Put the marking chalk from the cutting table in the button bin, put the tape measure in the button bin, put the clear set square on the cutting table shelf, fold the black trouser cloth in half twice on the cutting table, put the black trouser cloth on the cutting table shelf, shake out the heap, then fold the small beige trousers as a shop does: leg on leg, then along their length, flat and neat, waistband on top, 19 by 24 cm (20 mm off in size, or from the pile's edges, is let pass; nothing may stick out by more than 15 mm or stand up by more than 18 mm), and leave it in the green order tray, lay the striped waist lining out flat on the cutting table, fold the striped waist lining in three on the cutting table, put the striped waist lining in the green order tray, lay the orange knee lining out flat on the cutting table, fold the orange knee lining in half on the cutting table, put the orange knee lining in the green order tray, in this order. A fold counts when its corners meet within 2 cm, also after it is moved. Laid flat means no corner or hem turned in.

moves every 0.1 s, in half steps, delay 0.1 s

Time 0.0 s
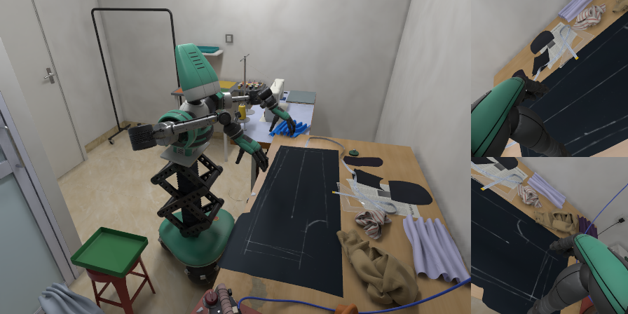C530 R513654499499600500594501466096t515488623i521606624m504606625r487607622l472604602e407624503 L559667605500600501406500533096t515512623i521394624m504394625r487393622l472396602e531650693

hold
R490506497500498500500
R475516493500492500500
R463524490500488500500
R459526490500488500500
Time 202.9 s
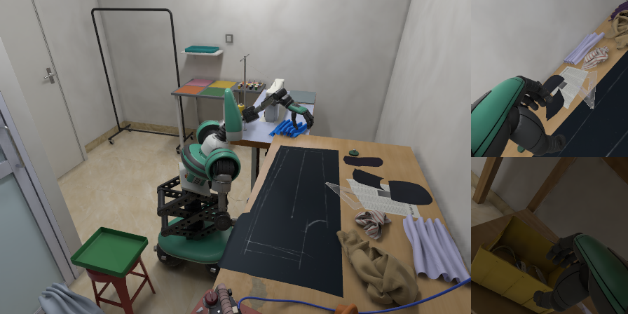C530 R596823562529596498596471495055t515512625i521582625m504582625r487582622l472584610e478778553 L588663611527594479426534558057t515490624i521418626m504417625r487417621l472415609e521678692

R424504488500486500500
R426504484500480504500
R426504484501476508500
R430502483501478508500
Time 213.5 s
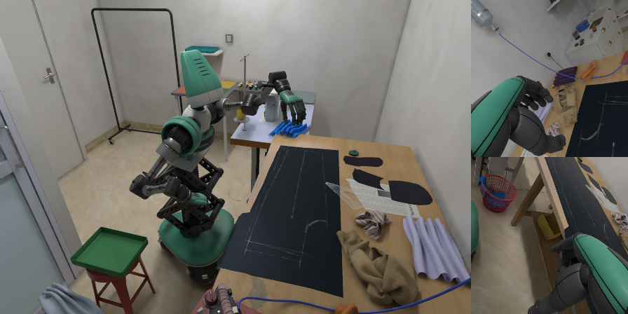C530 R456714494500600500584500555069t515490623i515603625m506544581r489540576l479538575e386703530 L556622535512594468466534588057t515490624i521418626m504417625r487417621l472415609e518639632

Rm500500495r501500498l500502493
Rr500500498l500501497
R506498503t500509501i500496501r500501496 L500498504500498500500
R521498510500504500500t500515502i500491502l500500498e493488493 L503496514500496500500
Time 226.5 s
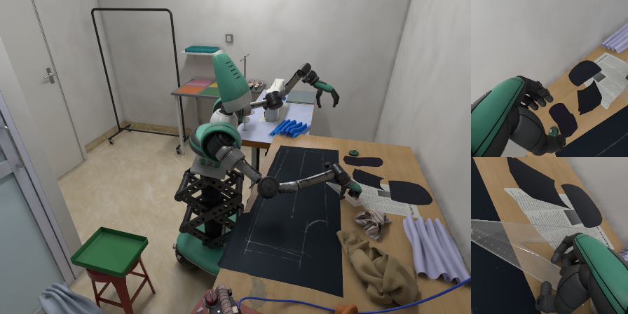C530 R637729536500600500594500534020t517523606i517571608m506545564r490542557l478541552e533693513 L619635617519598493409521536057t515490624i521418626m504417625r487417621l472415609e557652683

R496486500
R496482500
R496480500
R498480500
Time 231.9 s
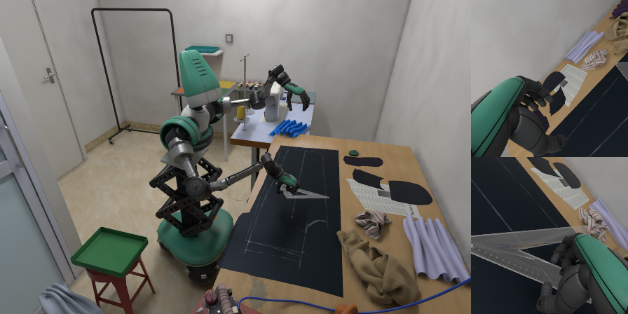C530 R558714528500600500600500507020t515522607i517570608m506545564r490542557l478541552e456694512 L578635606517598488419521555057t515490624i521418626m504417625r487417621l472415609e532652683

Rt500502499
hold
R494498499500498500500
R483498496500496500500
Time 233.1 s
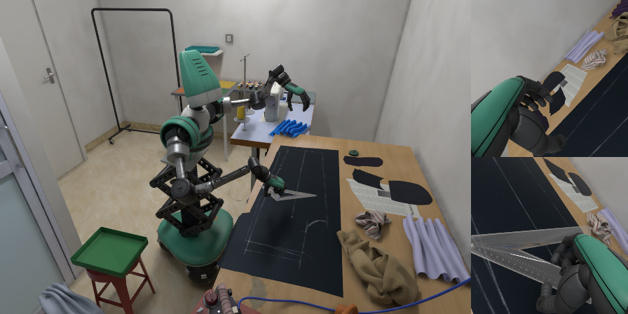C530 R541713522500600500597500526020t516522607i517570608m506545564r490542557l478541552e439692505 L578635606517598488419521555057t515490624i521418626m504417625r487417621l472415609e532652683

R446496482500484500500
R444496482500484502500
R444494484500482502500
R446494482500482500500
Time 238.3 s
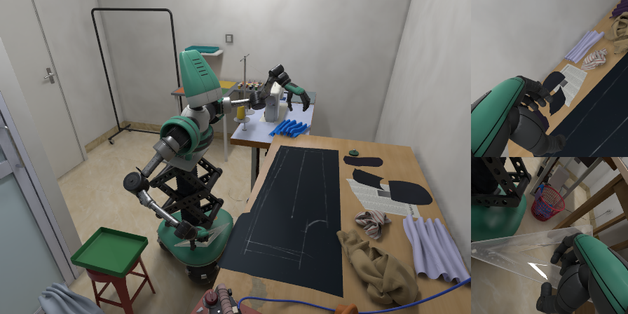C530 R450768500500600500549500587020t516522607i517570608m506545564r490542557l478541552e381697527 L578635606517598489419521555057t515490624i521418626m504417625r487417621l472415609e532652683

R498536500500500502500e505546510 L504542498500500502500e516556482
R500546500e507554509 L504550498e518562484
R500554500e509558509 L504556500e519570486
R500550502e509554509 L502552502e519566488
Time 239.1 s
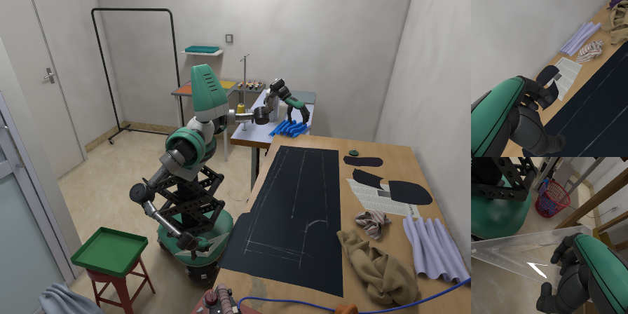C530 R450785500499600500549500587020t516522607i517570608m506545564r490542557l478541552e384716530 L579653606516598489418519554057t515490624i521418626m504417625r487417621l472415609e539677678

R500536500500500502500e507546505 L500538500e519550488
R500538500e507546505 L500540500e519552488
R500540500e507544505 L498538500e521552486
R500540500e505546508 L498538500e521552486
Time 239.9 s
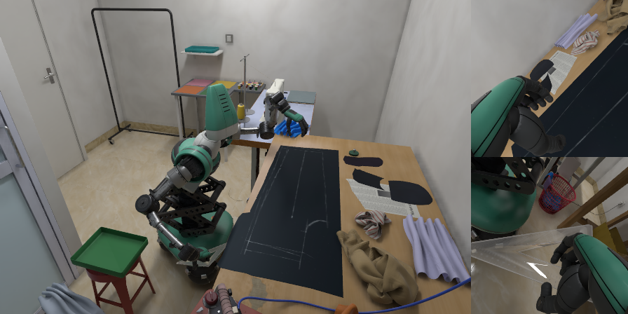C530 R450804500498600500549501587020t516522607i517570608m506545564r490542557l478541552e386736533 L579672605516598489418519554057t515490624i521418626m504417625r487417621l472415609e547699672

R502534500e507546509 L496530500500500498500e521542488
R502528500e505544510 L494522503e521530494
R502516500500500498500e505538510 L494510503e516514498
Re503520508 L494498503500500498500
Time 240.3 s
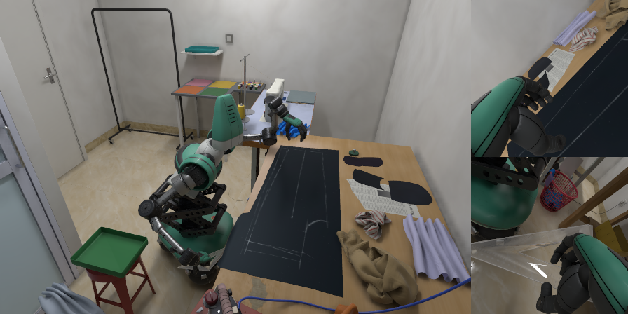C530 R450811500499600500549500587020t516522607i517570608m506545564r490542557l478541552e388745535 L579679606517598489419520554057t515490624i521418626m504417625r487417621l472415609e552708670

R500498500
Rt500502499
hold
hold
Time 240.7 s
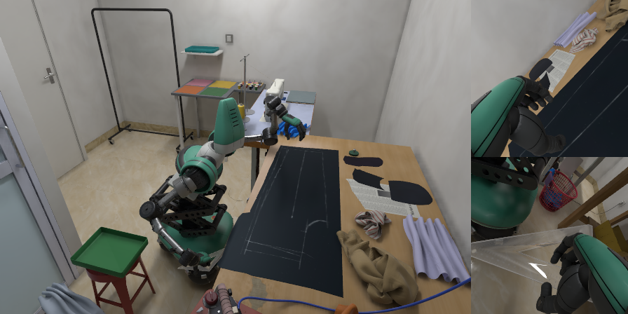C530 R450811500500600500549500587020t516522607i517570608m506545564r490542557l478541552e388748536 L578678606518598488419521554057t515490624i521418626m504417625r487417621l472415609e553708670

R512502499500504500500
R524502497500510500500
R538504496500516500500
R548506493500520500500 L500502500
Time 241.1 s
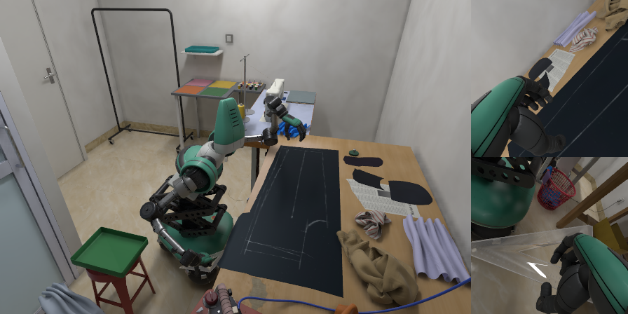C530 R452812499500600500551500586020t516522607i517570608m506545564r490542557l478541552e389749536 L578678606518598488419521554057t515490624i521418626m504417625r487417621l472415609e553708670

R553506492500520498500
R556506494500522498500
R556504494500522500500
R554504494500522500500
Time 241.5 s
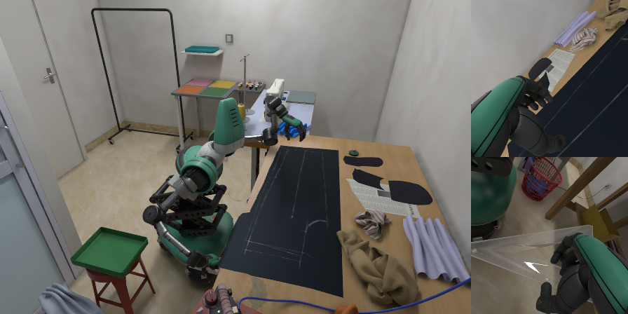C530 R464813498500600500564500577020t516522607i517570608m506545564r490542557l478541552e393753533 L578679606518598488419521554057t515490624i521418626m504417625r487417621l472415609e553708670

R553504492500522498500
R554506494502522498500
R554506494500520498500
R553506492500520500500
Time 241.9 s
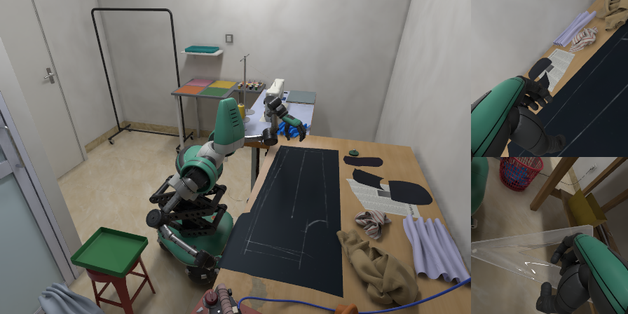C530 R476814496500600500575500566020t516522607i517570608m506545564r490542557l478541552e397756530 L578679606518598488419521554057t515490624i521418626m504417625r487417621l472415609e553708670

R553504492500522500500
R554504494500522498500
R553508504500522498500
R552512513500522498500
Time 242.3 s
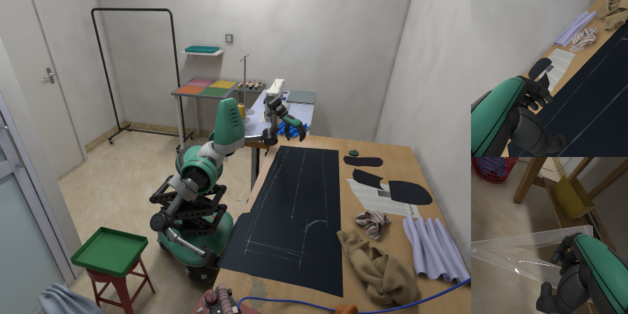C530 R487815495500600501585500553020t516522607i517570608m506545564r490542557l478541552e402760528 L578679606517598488419521554057t515490624i521418626m504417625r487417621l472415609e553708670

R550512517500522498500
R550512517500522500500
R550514517500522500500
R550514517500520498500
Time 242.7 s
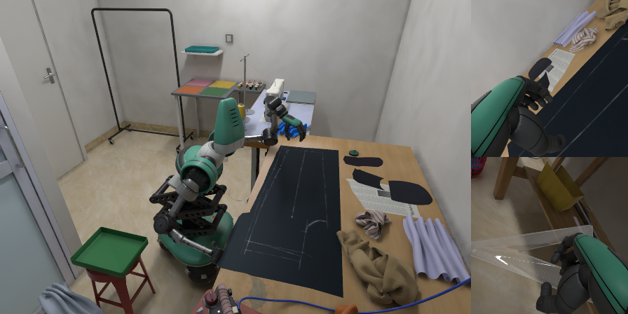C530 R498818497500600501592500538020t516522607i517570608m506545564r490542557l478541552e406763528 L578679606517598488419521554057t515490624i521418626m504417625r487417621l472415609e553708670

R550512519500520498500
R550512517500522498500
R548514517500522500500
R548514517500522500500
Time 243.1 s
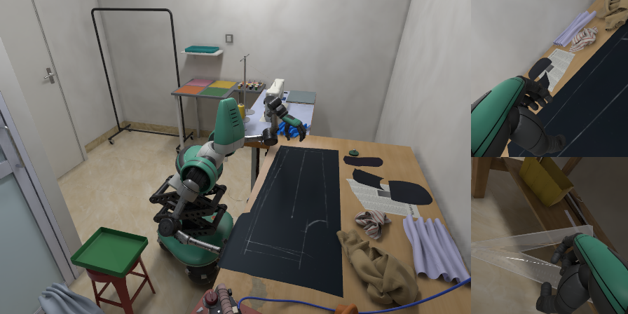C530 R509821501500600501597500524020t516522607i517570608m506545564r490542557l478541552e412767529 L578679606517598488419521554057t515490624i521418626m504417625r487417621l472415609e553708670

R550512517500522500500
R550512517500522498500
R548512519498520498500
R548510521500520500500
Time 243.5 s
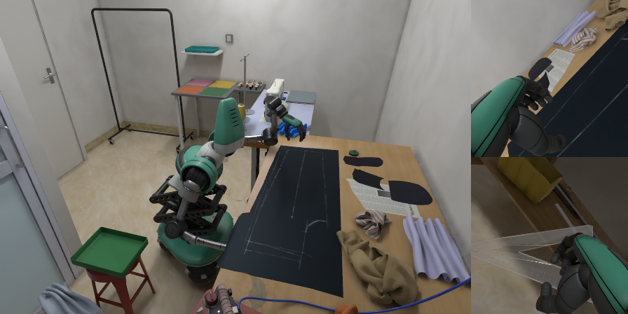C530 R520824504500600501600500508020t516522607i517570608m506545564r490542557l478541552e419773531 L578679606517598488419521554057t515490624i521418626m504417625r487417621l472415609e553708670

R547508525500520500500
R547506527500520498500
R545506529500520498500
R547504529500520500500
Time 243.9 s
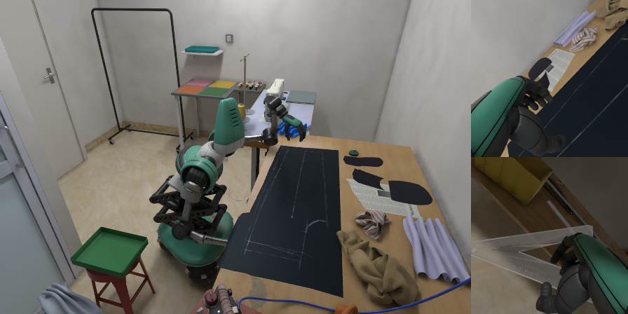C530 R530827509500600501600500493020t516522607i517570608m506545564r490542557l478541552e427778535 L578679606517598489419521554057t515490624i521418626m504417625r487417621l472415609e553708670

R547504529500518500500
R545504527498518500500
R535504522498516500500
R526502515500510498500
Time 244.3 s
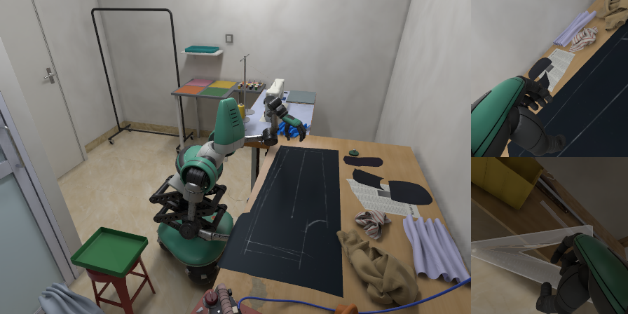C530 R541828515500600500598500479020t516522607i517570608m506545564r490542557l478541552e436782542 L578679606517598489419521554057t515490624i521418626m504417625r487417621l472415609e553708670

R513500507500506498500
R504500504
R500500502500500500500
hold
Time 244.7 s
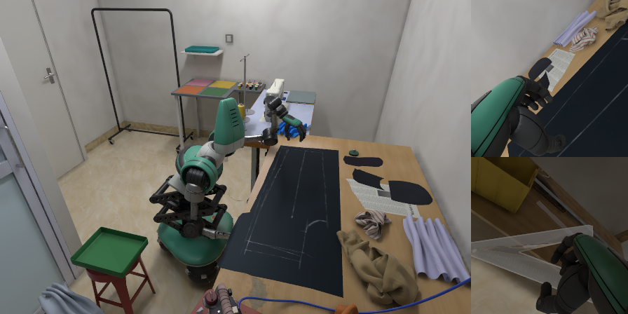C530 R544828517500600500596500473020t516522607i517570608m506545564r490542557l478541552e439784545 L578679606517598488419521554057t515490624i521418626m504417625r487417621l472415609e553708670

hold
B504500500
B512500500
B520499500
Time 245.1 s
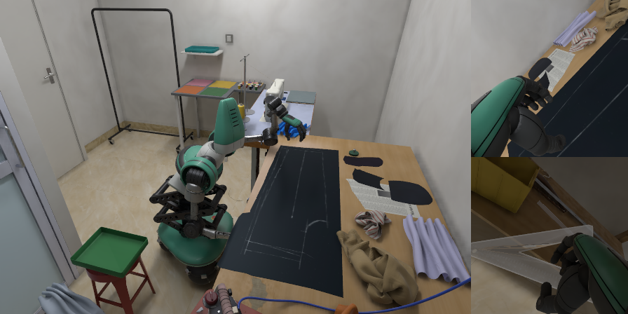C530 R544828517500600500597500474020t516522607i517570608m506545564r490542557l478541552e440784545 L578679606518598488419521554057t515490624i521418626m504417625r487417621l472415609e553708670

B526499501
B529499501
B529499501
B526499500
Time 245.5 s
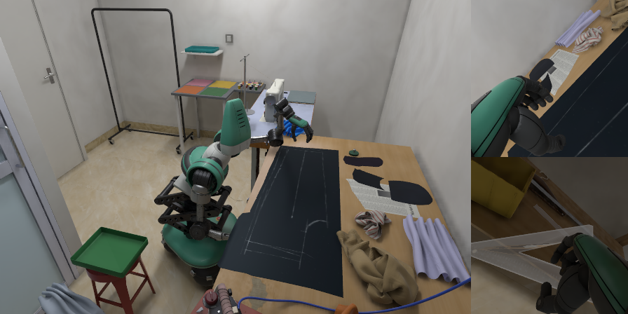C530 R554828514500600500597500474020t516522607i517570608m506545564r490542557l478541552e449784541 L588679603517598489419521554057t515490624i521418626m504417625r487417621l472415609e563708667

B521499500
B515499500
R498496500
hold
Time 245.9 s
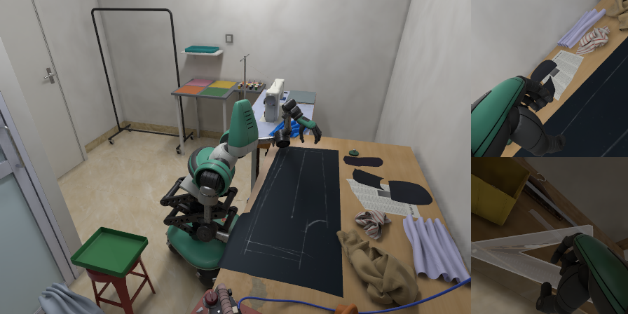C530 R563829511500600500597500474020t516522607i517570608m506545564r490542557l478541552e458784538 L597679600517598489419521554057t515490624i521418626m504417625r487417621l472415609e571708663

hold
hold
hold
hold
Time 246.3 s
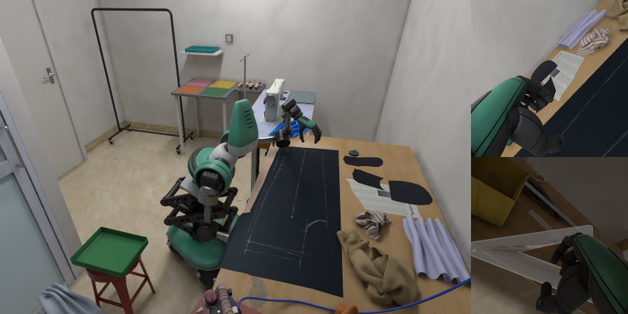C530 R563828511500600500597500474020t516522607i517570608m506545564r490542557l478541552e458783538 L597679600518598488419521554057t515490624i521418626m504417625r487417621l472415609e571708663

hold
hold
hold
hold
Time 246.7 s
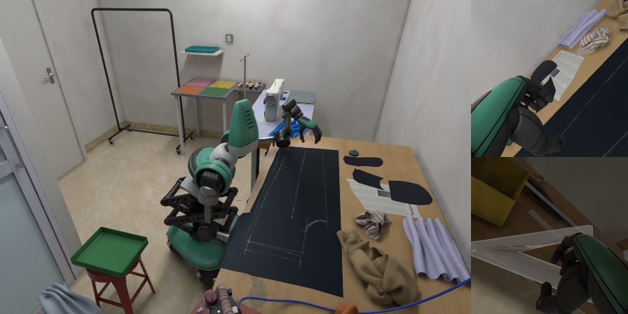C530 R563828511500600500597500474020t516522607i517570608m506545564r490542557l478541552e458784538 L597679600517598488419521554057t515490624i521418626m504417625r487417621l472415609e572708663

R504504502
R510510503
R518516502
R523520504500502500500
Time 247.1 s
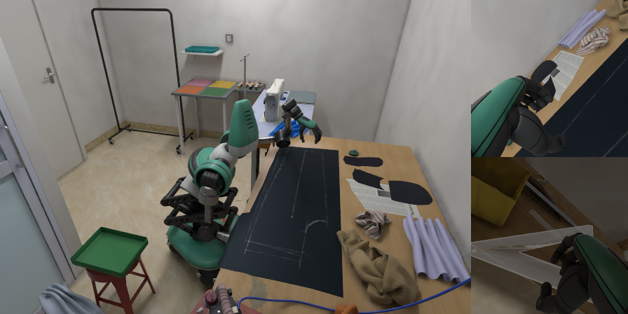C530 R564829511500600500597500474020t516522607i517570608m506545564r490542557l478541552e459784538 L597679600517598489419521554057t515490624i521418626m504417625r487417621l472415609e572708663

R526522503
R527524505
R525524505
R525524505500502500500
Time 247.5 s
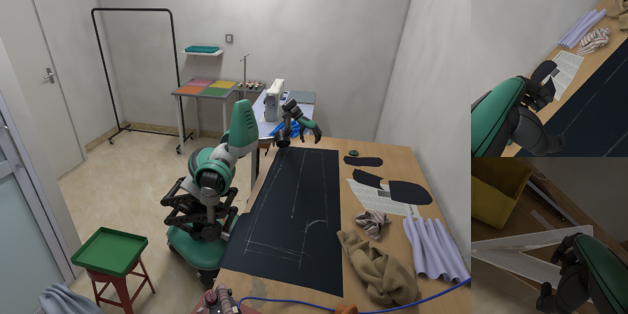C530 R569834512500600500596500473020t516522607i517570608m506545564r490542557l478541552e465784539 L597679600517598489419521554057t515490624i521418626m504417625r487417621l472415609e572708663

R527522505e523498494
R525522505500502498500e520494482
R524522501e521496488
R524522503e524498499
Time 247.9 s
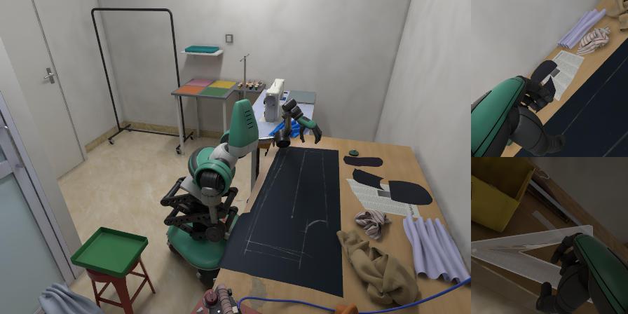C530 R575839513500600500596501472020t516522607i517570608m506545564r490542557l478541552e470784537 L597679600517598489419521554057t515490624i521418626m504417625r487417621l472415609e572708663

R519518504500502500500
R514512503
hold
hold
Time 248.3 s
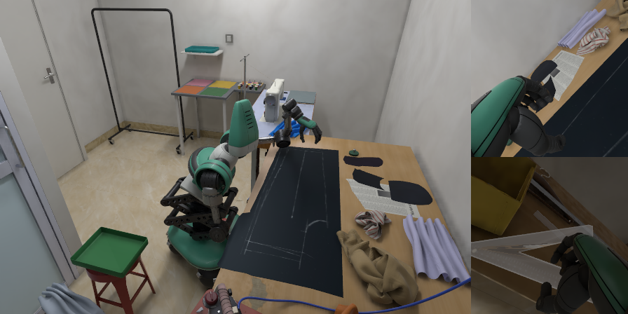C530 R579843513500600500596500471020t516522607i517570608m506545564r490542557l478541552e474783538 L597679600517598489419521554057t515490624i521418626m504417625r487417621l472415609e572708663

R500498500
Rt501502499i501495497
R500500500
R500504498
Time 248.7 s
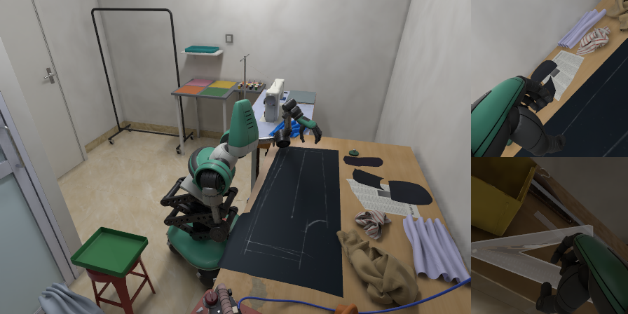C530 R580844513500600500596500471020t516522607i517570608m506545564r490542557l478541552e475783538 L597679600517598489419521554057t515490624i521418626m504417625r487417621l472415609e572708663

R500508498
R498512496
R498516496
R498518496
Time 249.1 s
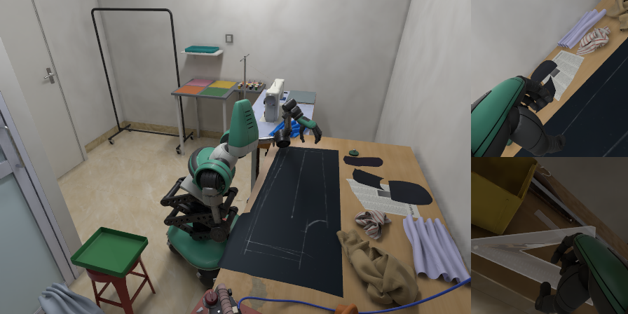C530 R580846513500600500596500471021t517522607i517570607m506545564r490542557l478541552e475783538 L597679600517598489419521554057t515490624i521418626m504417625r487417621l472415609e572708663

R498520496
R500520496
R500520496
R500518496
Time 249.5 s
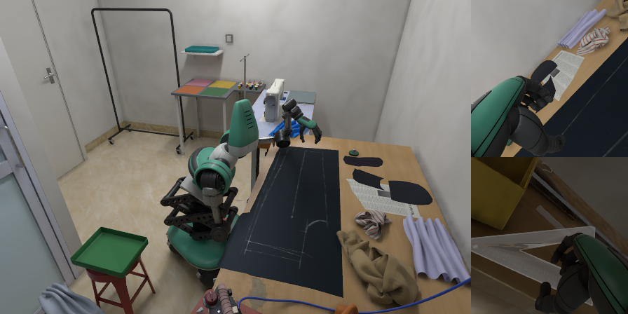C530 R579850512500600500596500471021t517522607i517570607m506545564r490542557l478541552e476783537 L597679600517598489419521554057t515490624i521418626m504417625r487417621l472415609e572708663

R498518496
R498518496
R498518496
R498518496
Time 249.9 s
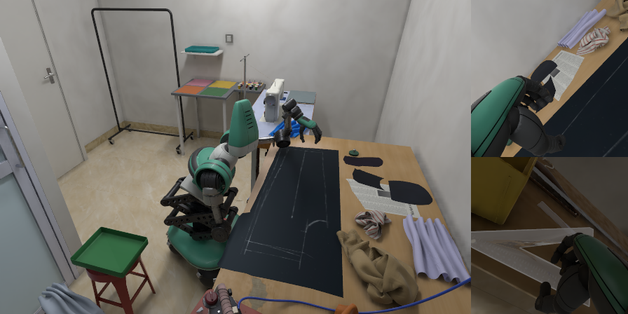C530 R579855511500600500596500471021t518522607i517570607m506545564r490542557l478541552e477783537 L597679600517598489419521554057t515490624i521418626m504417625r487417621l472415609e572708663

R500518496
R500520496
R498520498t498503499
R498514498
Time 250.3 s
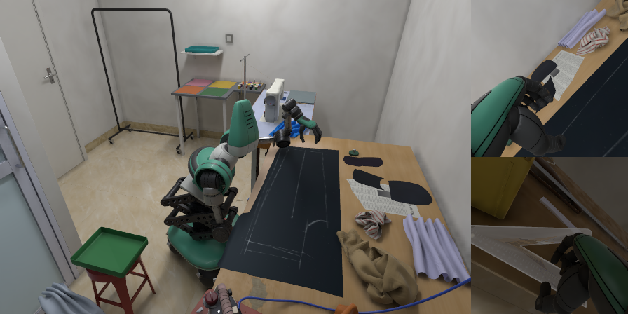C530 R579859510500600500596500471021t518522607i517570607m506545564r490542557l478541552e478783537 L597679600517598488419521554057t515490624i521418626m504417625r487417621l472415609e572708663

R500508498t500504498i501495499
R500506498t501503499i500498501
Rt501501500i499501502m500499510r500498509l501498508
Rt501503501i500497502
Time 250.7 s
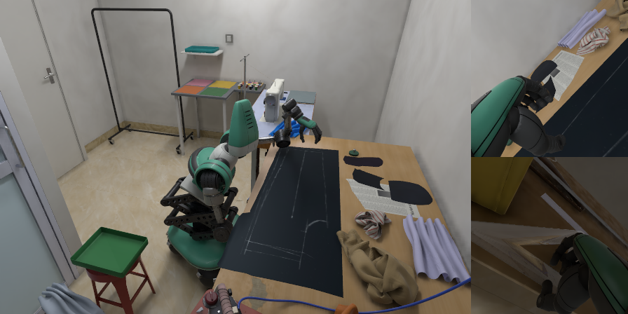C530 R579862510500600500596500471014t517526605i518565606m506545564r490542557l478541552e479782537 L597679600517598488419521554057t515490624i521418626m504417625r487417621l472415609e572708663

Rt500504501
Ri500495500
Rt500504500i500495500
Rt500503500i500495500
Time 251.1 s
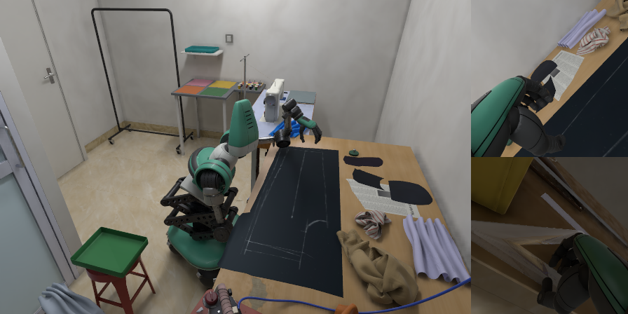C530 R579862510500600500596500471008t517529607i518562608m506544574r490540566l479539560e479782537 L597679600517598488419521554057t515490624i521418626m504417625r487417621l472415609e572708663

Rt500503500i500495500
Rt500503500i500495500
Rt501503500i501495500
Rt501503500i501495500
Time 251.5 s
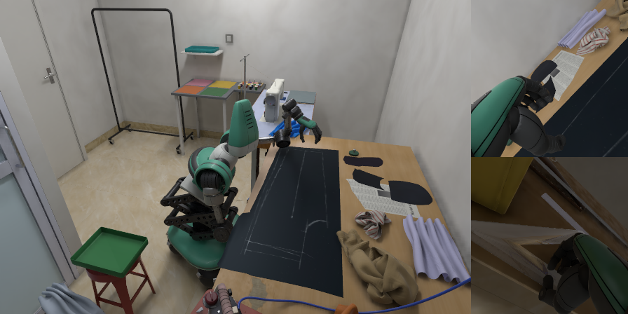C530 R579862510500600500596500471002t517533607i518556608m506544574r490540566l479539560e479782537 L597679600517598489419521554057t515490624i521418626m504417625r487417621l472415609e572708663

Rt500503500
R500494500t500497500i499509500
R498480498t500491501i498515499
R494462497t499486500i498518499
